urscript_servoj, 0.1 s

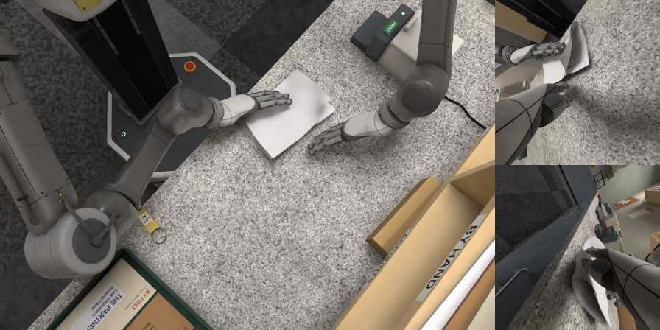R joints 59 37 -117 118 -20 -51 56, 422 6 -4, 49 -3 -87, 10 99 3, 40, tips 30 105 101, 29 155 104, 5 166 110, -19 156 105. L joints 82 39 -123 68 -22 41 14, 663 111 43, 47 -28 -84, 85 42 33, 39, tips 31 -105 101, 29 -155 105, 4 -165 110, -19 -156 105. Torso joints 850. Camera 623 -233 953, -15 17 -97, 75 66 -1
servoj([1.0210, 0.6411, -2.0423, 2.0550, -0.3533, -0.8837, 0.9700]) # right
rq_move(157) # right
set_thumb([0.030, 0.105, 0.101]) # right
set_index([0.029, 0.155, 0.104]) # right
set_middle([0.005, 0.166, 0.110]) # right
set_ring([-0.019, 0.156, 0.105]) # right
servoj([1.4242, 0.6823, -2.1402, 1.1953, -0.3763, 0.7161, 0.2393]) # left
rq_move(159) # left
set_thumb([0.031, -0.105, 0.101]) # left
set_index([0.029, -0.155, 0.105]) # left
set_middle([0.004, -0.165, 0.110]) # left
set_ring([-0.019, -0.156, 0.105]) # left
set_torso([0.850])

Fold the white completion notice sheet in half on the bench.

servoj([1.0174, 0.6395, -2.0423, 2.0488, -0.3567, -0.8808, 0.9711]) # right
rq_move(158) # right
set_index([0.029, 0.154, 0.104]) # right
set_ring([-0.019, 0.157, 0.105]) # right
servoj([1.4489, 0.6656, -2.1804, 1.1298, -0.3483, 0.8009, 0.2022]) # left
set_thumb([0.030, -0.104, 0.101]) # left
set_index([0.029, -0.155, 0.104]) # left
set_torso([0.852])
